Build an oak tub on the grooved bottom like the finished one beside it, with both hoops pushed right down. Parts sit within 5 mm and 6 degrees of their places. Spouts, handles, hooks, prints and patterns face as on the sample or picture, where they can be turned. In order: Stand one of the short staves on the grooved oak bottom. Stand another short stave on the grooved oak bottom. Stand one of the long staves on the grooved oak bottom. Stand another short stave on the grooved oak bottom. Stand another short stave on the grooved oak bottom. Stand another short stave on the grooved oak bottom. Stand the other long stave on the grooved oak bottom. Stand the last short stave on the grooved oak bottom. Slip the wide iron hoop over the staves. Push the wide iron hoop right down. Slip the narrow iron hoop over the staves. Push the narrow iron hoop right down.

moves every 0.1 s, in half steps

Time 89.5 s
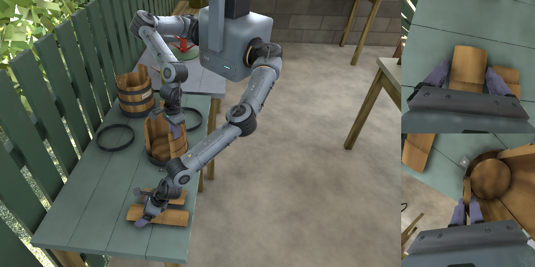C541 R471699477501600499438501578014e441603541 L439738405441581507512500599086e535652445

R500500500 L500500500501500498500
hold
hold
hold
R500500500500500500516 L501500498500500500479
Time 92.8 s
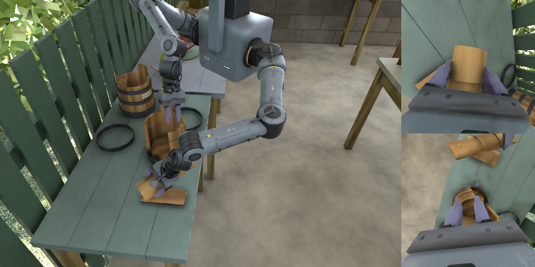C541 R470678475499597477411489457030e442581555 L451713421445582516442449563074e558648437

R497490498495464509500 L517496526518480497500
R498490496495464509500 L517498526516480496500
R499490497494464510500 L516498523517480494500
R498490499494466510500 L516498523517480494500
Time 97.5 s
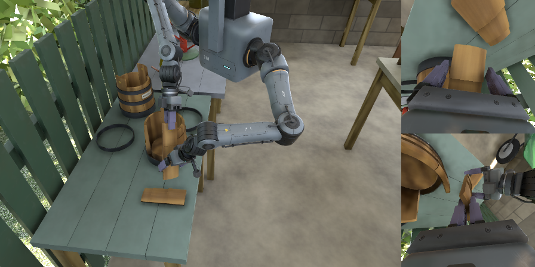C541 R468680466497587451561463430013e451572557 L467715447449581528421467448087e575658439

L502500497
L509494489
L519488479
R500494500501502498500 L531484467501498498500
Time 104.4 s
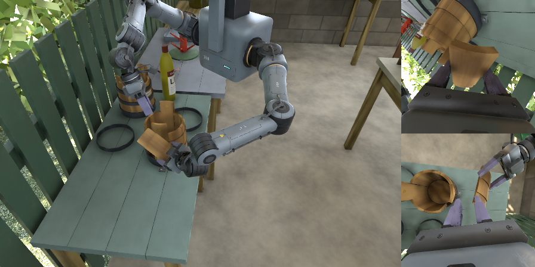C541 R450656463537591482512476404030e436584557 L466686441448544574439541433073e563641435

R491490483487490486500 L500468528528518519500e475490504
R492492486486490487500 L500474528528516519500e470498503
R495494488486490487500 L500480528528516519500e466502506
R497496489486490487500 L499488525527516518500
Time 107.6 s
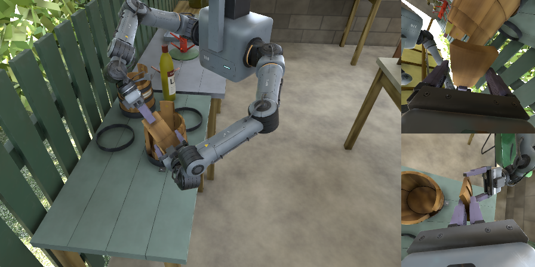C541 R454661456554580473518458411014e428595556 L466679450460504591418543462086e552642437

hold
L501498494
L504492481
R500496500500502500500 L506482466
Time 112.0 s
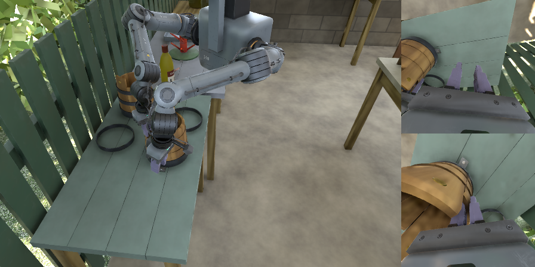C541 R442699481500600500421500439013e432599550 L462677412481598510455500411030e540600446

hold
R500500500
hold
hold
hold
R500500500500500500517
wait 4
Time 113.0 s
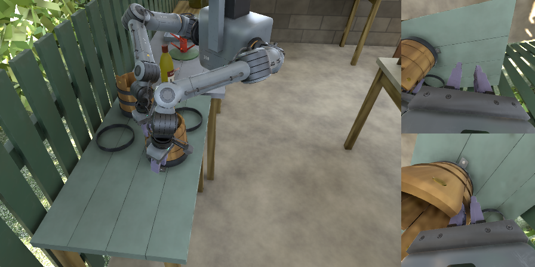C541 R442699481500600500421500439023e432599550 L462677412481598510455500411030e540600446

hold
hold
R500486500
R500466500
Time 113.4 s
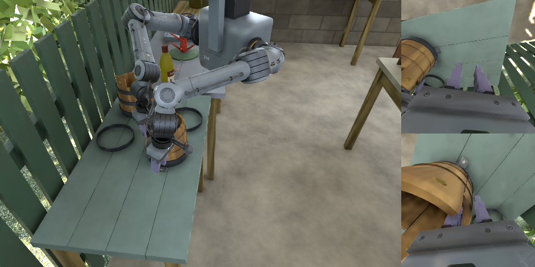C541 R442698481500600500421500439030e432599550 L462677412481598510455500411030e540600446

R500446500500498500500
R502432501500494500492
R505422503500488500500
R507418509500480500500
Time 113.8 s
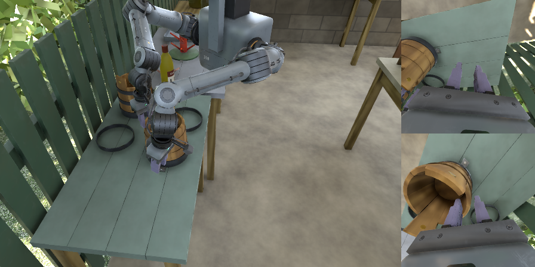C541 R442684481500600500424499435030e434590554 L462677412481598510455500411030e540600446

R515414518500472500500
R526412531502468501500
R537422545502464501500
R546438552501462498500
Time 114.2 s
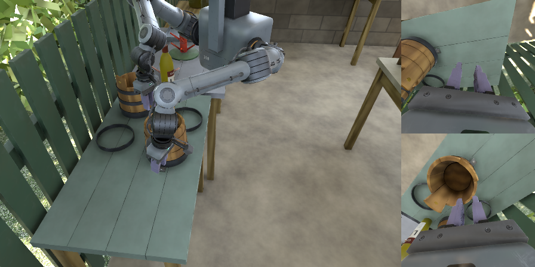C541 R447665488499600499442499419022e437578562 L462677412481598510455500411030e540600446

R554460562501464498500
R559482569500464500500
R562506573500464500500
R563524574503464499500e488490532
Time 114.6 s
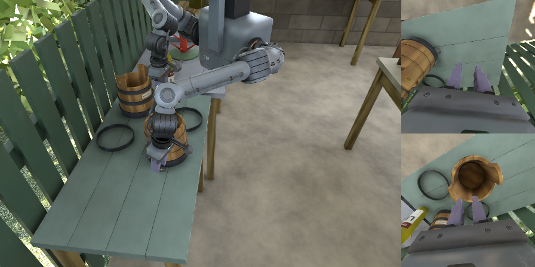C541 R460661503499600499467499406022e435572573 L462677412481598510455500411030e540600446

R562542573503464499500e488498521
R558556567501466498500e484508507
R552568561501470498500
R545576554501472498500
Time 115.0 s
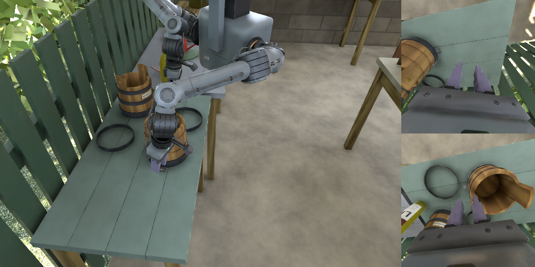C541 R473672517500600500492500400022e432573575 L462677412481598510455500411030e540600446

R540584547500474500500
R536588542500474500500
R530594536501476498500
R527598530501478498500e507548441
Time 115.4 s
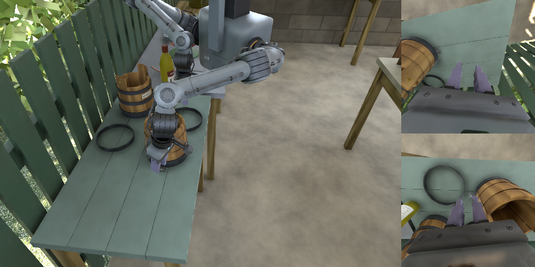C541 R481692527500600500512500401022e431581565 L462677412481598510455500411030e540600446

R521600524500478500500
R517600519500480500500
R513600514500482500500
R507602511500482500500
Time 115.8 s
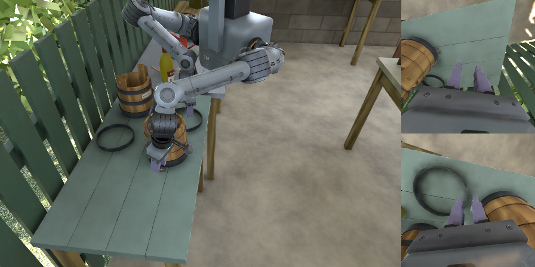C541 R485715531500600501527501404022e433595551 L462677412481598510455500411030e540600446

R505588507498484499500
R502570504498488499500e511552469
R499544502500492500500e508530482
R500520500
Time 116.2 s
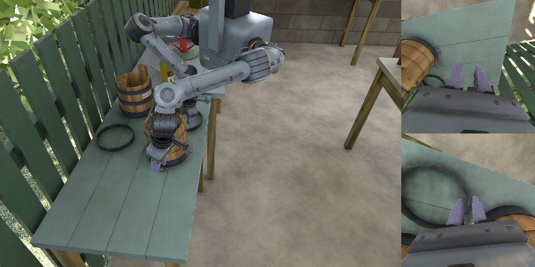C541 R486730533500600500537500407022e435607544 L462677412481598510455500411030e540600446

hold
R500500500
hold
hold
R500510500
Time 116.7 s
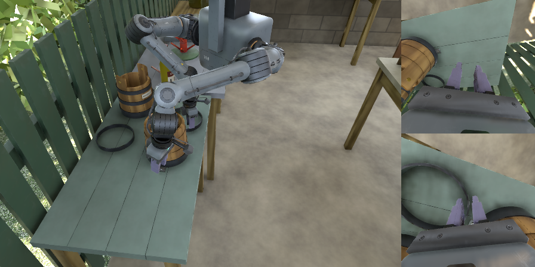C541 R486731532500600500537500407022e435608544 L462677412481598510455500411030e540600446

R498522499
R497532501
R497536501499500502500
R498528499
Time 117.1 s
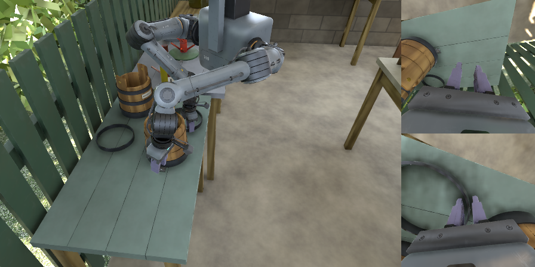C541 R485738533500600500537500407022e435614542 L462677412481598510455500411030e540600446

R500514500
hold
hold
R500500500500500500478
hold
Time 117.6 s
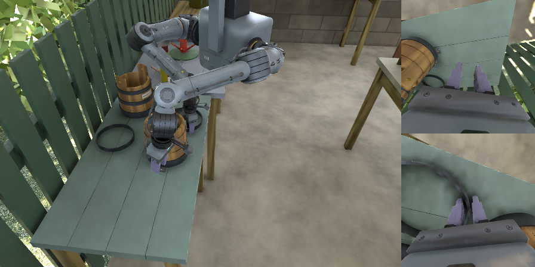C541 R485739532499600500537500407022e435615541 L462677412481598510455500411030e540600446

hold
hold
hold
hold
R500498500 L500500500500500500525
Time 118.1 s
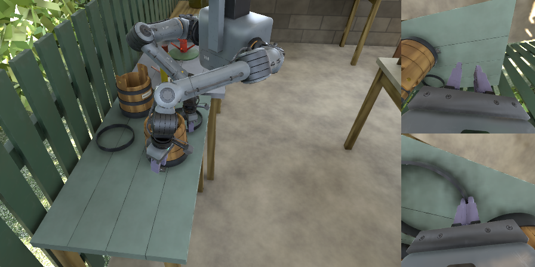C541 R485739532499600500537500407004e435615541 L462677412481598510455500411030e540600446

R500486500
R500470500
R497450501503506499500 L499496497
R496430502503512499500 L499490497
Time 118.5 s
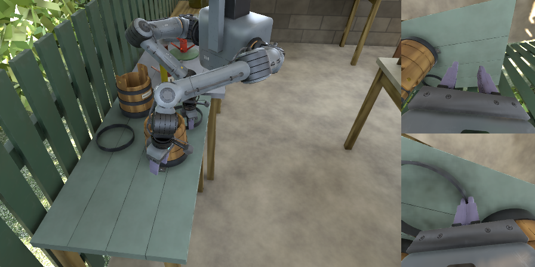C541 R485733532500600499535499406004e434610544 L462677412481598510455500411053e539600446

R492416502502520501500 L501486498
R487406502502528501500e487424546 L503484502500498500500
R482402499502532501500e486422556 L507484509
R479400497502534501500e485426565 L508484514500498500500
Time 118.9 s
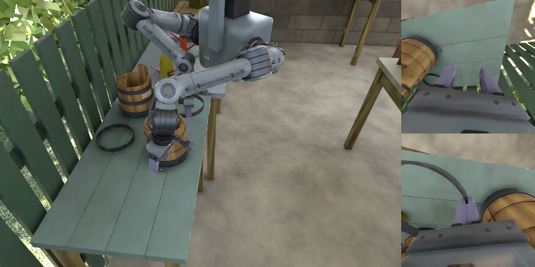C541 R482713533500600500516500401004e431594554 L463673413480598509455500410055e541598446

R476406493500536500500e486436568 L511486520500498500500
R473410491500536500500e487444569 L512488528500498500500
R470418487503536499500e490454564 L515490534500498500500
R467426485503536499500e492464558 L516492540500498500500
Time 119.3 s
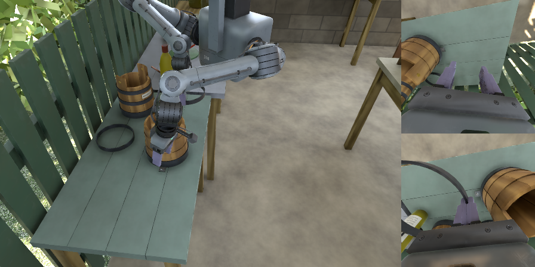C541 R477693531500600500488500401004e428582569 L466671419480598509457499410055e547596445

R465432480500536500500e494472550 L517492542500498500500
R464438479500538500500e498476543 L517494547500498500500
R464446479502538501500e499482534 L518498552501498498500
R463450476502536501500e500488528 L521498556501498498500
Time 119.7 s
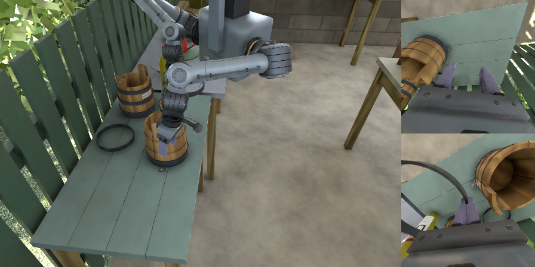C541 R469679526500600499459499409004e426576580 L470670429480598508458499409055e555595444

R461456475501536498500e501492522 L521498559502498501500
R460462474501536498500 L520500560502498501500
R461468472502536501500 L519502562500498500500
R461472472502536501500 L521504563500498500500
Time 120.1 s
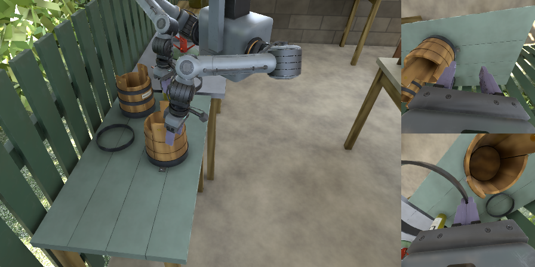C541 R460671521500600500436500424004e426575583 L474670443480598508460499408055e562595442

R461478472500536500500 L521504563501498498500
R461482472501538498500 L521504563501498498500
R461486472501538498500 L520504560500498500500e516496500
R462490473500536500500 L520506560502498501500e515496502
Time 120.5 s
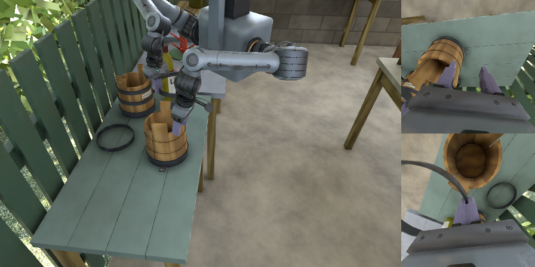C541 R451667514500600500416500446004e426576583 L479670456480598507462499408055e566595442

R467496474500536500500 L520508560
R467500476501536498500 L520508558501498498500
R468502475501536498500 L517506554
R470504476501536498500 L516508551500498500500
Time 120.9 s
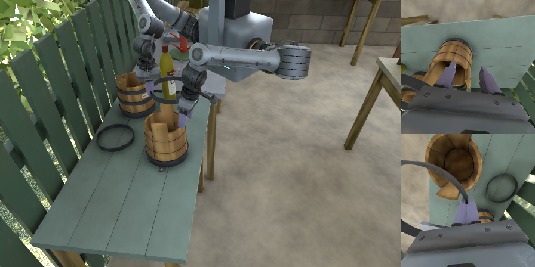C541 R444667509500600500404500471004e425578580 L483672469480598507463500407055e567595442

R473508479501536498500 L514508548502498501500
R476512481500536500500e497510485 L512508542502498501500
R478514482500536500500e496510486 L510508538500498500500
R481516484499536497500e494516487 L509508533500498500500
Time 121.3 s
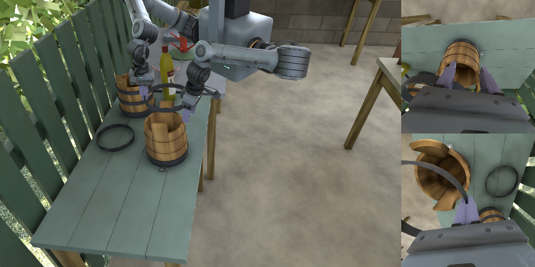C541 R438670504499600500400499500004e424581576 L486674479479598507465499406055e566595442

R485518489499536497500 L508508526
R489518491500536500500 L507506520501498498500
R494518494501530498500 L502504513
R498514496499524497500 L499504506500498500500
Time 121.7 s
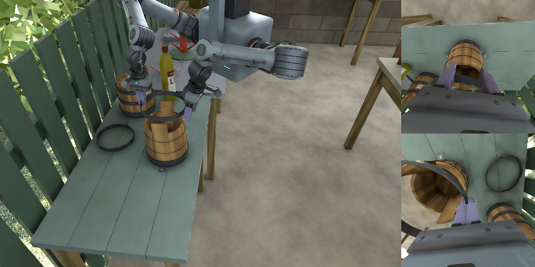C541 R435674502499600501404499526004e423585573 L487675483480598507466500406055e565595442

R498508499499514497500
R500502500499506497500
hold
L500500500
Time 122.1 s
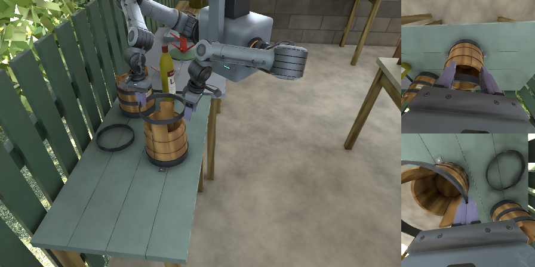C541 R435676502500600500406500533004e422586573 L487676484480598507467500406055e565595442

hold
hold
R500498500499500497500 L495500501
L489500503
R498498499 L488500505
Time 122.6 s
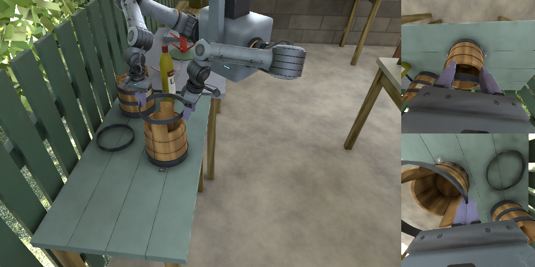C541 R435675502500600500406500533004e422586573 L486676484480598507467500406055e563595442

R499498497499500497500 L488500505
R507500495499498495500 L486498504501500503500e493492505
R515502495500498496510 L485496503
R516500496 L489496503501500503500
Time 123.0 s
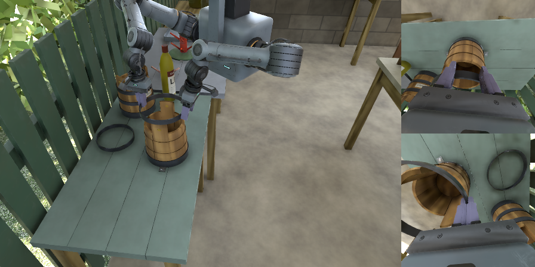C541 R436676502501600501406501533004e422586573 L484676485480598507467500406055e561594443

R519500495499498497518
R523500493
R526500492498496496527
R519502495 L489498503
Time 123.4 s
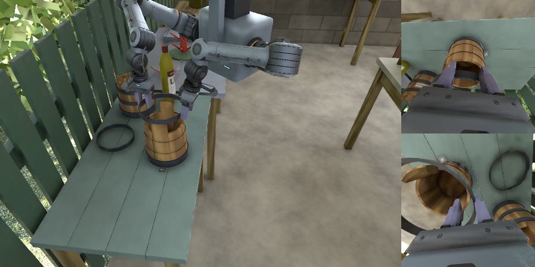C541 R438676501501600500405501533032e422586572 L484676485480598507467500406055e561594443

R514506496 L492504502
R514520496 L492516502
R512534495 L492532502
R511548497 L491546504
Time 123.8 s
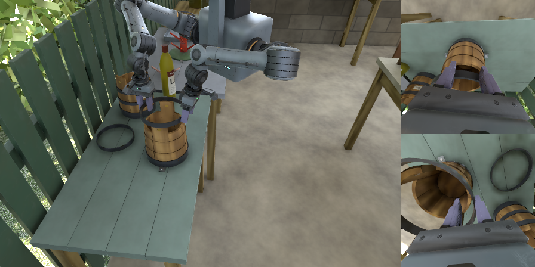C541 R439681501501600500406501533033e422589571 L484681485480598507467500406055e560596442

R511556497 L489552503
R511560497 L489556503
R512560495 L489556503
R514554496e495526485 L489550503e488526493
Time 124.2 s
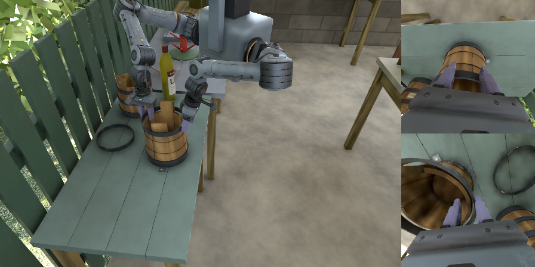C541 R439694501501600500406501533033e419596568 L484694485480598507467500406055e556603440

R514546496e498522487 L489542503e491520492
R511530497 L489526503e493516496
R511514497 L489510503
R511504497
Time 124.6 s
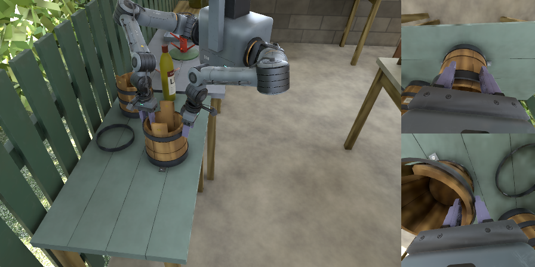C541 R439700501501600500406501533033e419599566 L484700485480598507467500406055e554606439

R512502495
hold
hold
R508500498499498497500 L485498505503500506500
R507502500501498498500 L484502504
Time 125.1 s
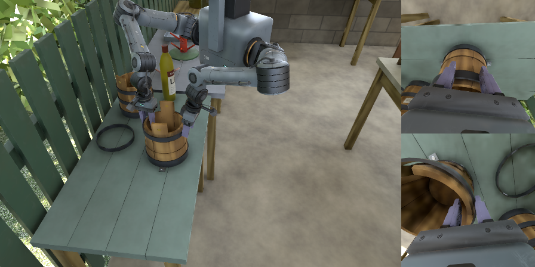C541 R439700501501600500406501533033e419599566 L484700485480598507467500406055e554606439

R508508498 L486508504
R511516497 L486514504501500505500
R512524495 L489520503
R512528495 L489524503
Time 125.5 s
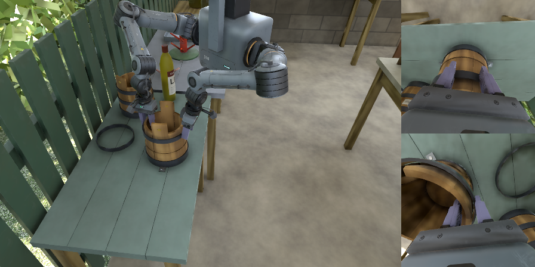C541 R438703501500600501406500533033e419601564 L483704485479598508467500406055e553609439

R514532496 L489528503
R513532498 L486528504
R513532498 L488528505
R514528496 L489524503
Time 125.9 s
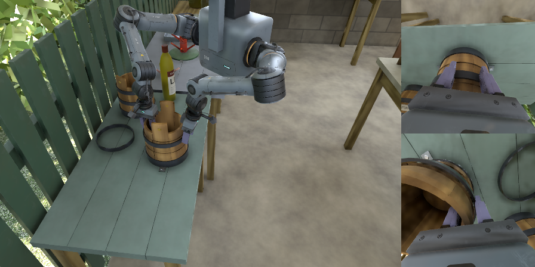C541 R438710501500600501406500533033e418605563 L483710485479598508467500406055e552613438

R514520496 L489516503e499508497
R512512495 L487506502e497502501
hold
hold
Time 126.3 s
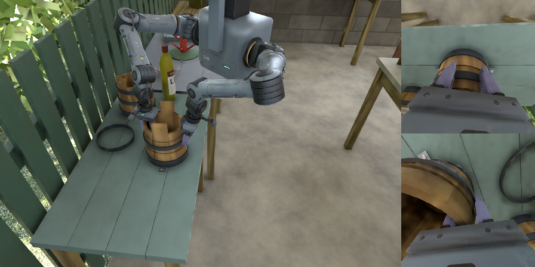C541 R438713501500600501406500533033e418607562 L483713485479597508467500406055e551614438

hold
hold
hold
R504500500499500497509 L496502502501500503500
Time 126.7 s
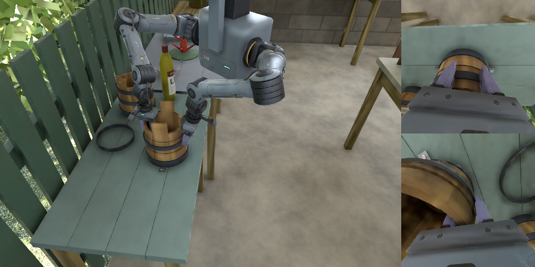C541 R438713501500600501406500533033e418607562 L483713485479597508467500406055e551614438

R497500501500500500500 L504502500
R496494502 L508496498500500500500
R496486502497500501500 L510486494498500499500
R497472501 L505472496498500499500
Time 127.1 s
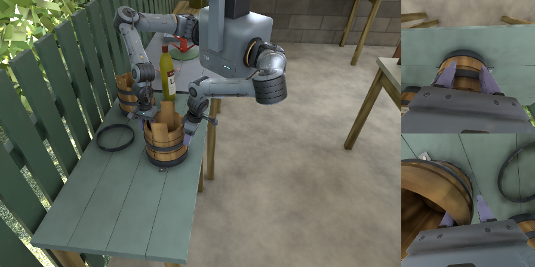C541 R437710501500600500406500534042e417606563 L485711484479598507467500406055e553614438

R501466498498500499500 L500468500
R504476498498500492500 L500478500
R505490499496500486500 L499492502
R511496497494500483500e486504520 L493500505
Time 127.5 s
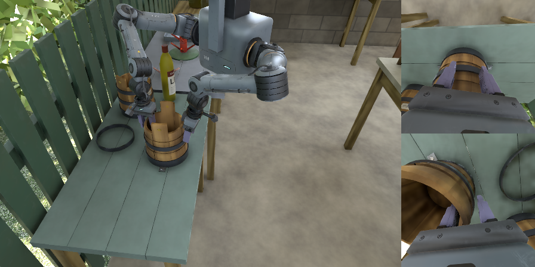C541 R439706501507600498406507533042e416604567 L485707485479598507467500406055e554611438

R517498494494500483500 L486502504
R512504495 L489508503
R505512499499500497500 L499514502
R503518502 L503518502
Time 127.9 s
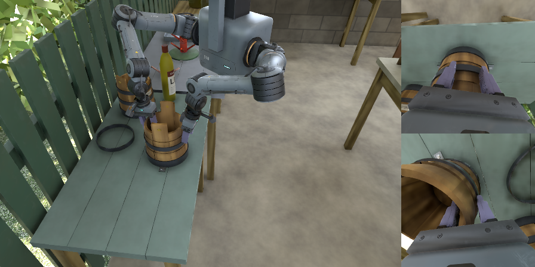C541 R441707500513599496407514533042e414606569 L483709485479598507467500406055e551612439

R504522505501500498500 L505518503501500498500
R506528506 L505522503
R506526506 L503522502e493506500
R505528507 L502522504
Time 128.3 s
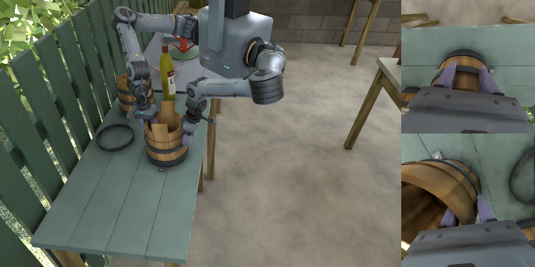C541 R441710500513599495407514533042e414608568 L484713485480598507467500406055e550614438

R505532512503498499500 L503520506
R505534512 L503520506
R505526507 L504520505
L504520505
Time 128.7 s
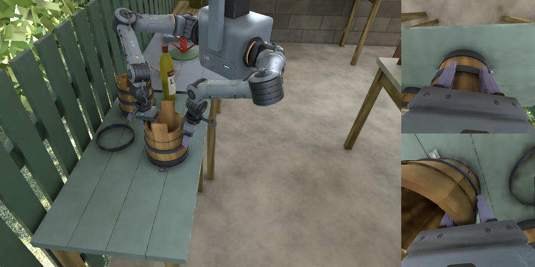C541 R441713500512599496406513532042e414609567 L484714485479597508467500406055e550615438

R507524509502500497500
hold
hold
R502518508500500496500 L505514503
R500512507 L506508501
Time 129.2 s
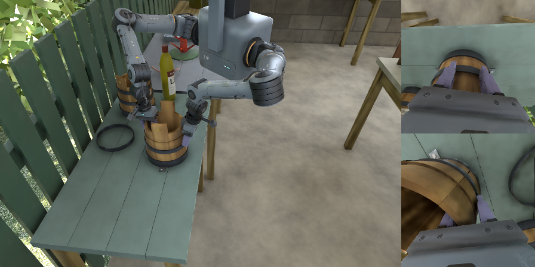C541 R441713500512599496406513533042e414609567 L484714485479597508467500406055e551615438

R495500504 L507500500
R494486503499500497500 L512490495498500499500
R495456501 L516478493
R498430499 L518472492
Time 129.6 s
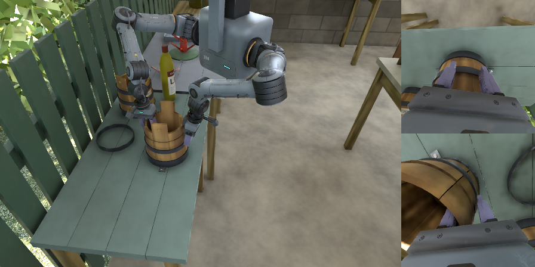C541 R440708501513599495407514533042e413607570 L486712484479598507467500406055e554614438

R499416497 L515482495
R500414500502502501500 L506494497
R499422502502504501500e514452515
R496436502502508501480 L500498500
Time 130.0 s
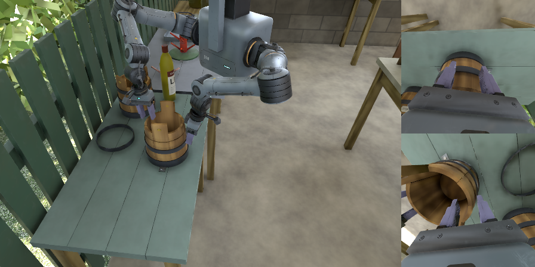C541 R440690501513599495407514534042e415597574 L488709484479598507467500406055e556613437

R489458507503516502500
R479484516504524500500
R461510531506530501500 L500502500
R444526541505534503500
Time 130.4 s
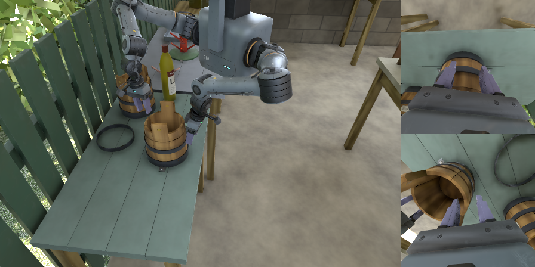C541 R435685504511599496414511550032e414595578 L488709483479598507467500406055e556613437

R434540549504536505500
R428550555505534503500
R428558555503530502500e475528543
R429560554502526504500
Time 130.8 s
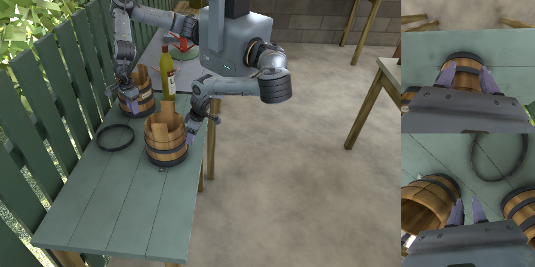C541 R419696516508600497430508571022e408601588 L488709484479598507467500406055e556613437

R429560554502526504500
R430562552503526502500
R431562550502526504500
R431564550502526504500e482550538
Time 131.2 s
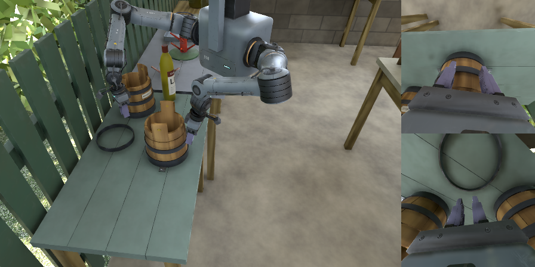C541 R404709528505600498445505583022e404609596 L488709484479598507467500406055e556613437

R433566551502528504500e484554535
R437568549502530504500
R443564543502534504500
R450560538501534505500
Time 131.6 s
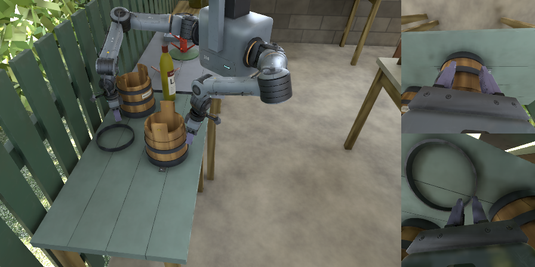C541 R390724538503600499466502594022e401619603 L488709484479598507467500406055e556613437

R467544525501528505500
R483528513502522504500
R494512503501514503500
R500504500
